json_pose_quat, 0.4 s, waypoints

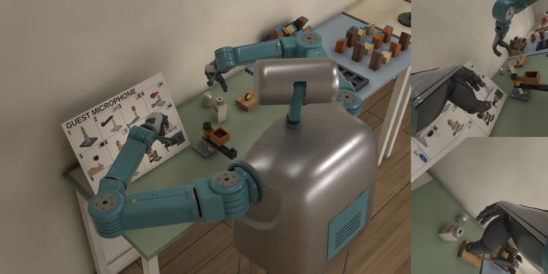R 598 -242 199, -6 -32 -95, 98 -18 0, 61, tips 15 9 124, 24 85 125, 6 84 125. L 507 99 223, 9 -45 -89, -75 56 -36, 37, tips 15 -20 125, 24 -73 125, 6 -73 125. Base. Camera -507 873 1379, 53 -50 -68, -69 -72 0
{"right": {"position": [0.598, -0.242, 0.199], "rotation": [0.104, 0.756, 0.633, -0.125], "gripper": 0.061, "thumb": [0.015, 0.009, 0.124], "index": [0.024, 0.085, 0.125], "middle": [0.006, 0.084, 0.125]}, "left": {"position": [0.507, 0.099, 0.223], "rotation": [0.053, 0.412, -0.880, 0.228], "gripper": 0.037, "thumb": [0.015, -0.020, 0.125], "index": [0.024, -0.073, 0.125], "middle": [0.006, -0.073, 0.125]}, "base": [0.000, 0.000, 0.000]}

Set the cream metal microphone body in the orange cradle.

{"right": {"position": [0.612, -0.268, 0.151], "rotation": [0.133, 0.751, 0.626, -0.163], "gripper": 0.060, "index": [0.024, 0.084, 0.125]}, "left": {"position": [0.507, 0.098, 0.223], "index": [0.023, -0.072, 0.125]}}
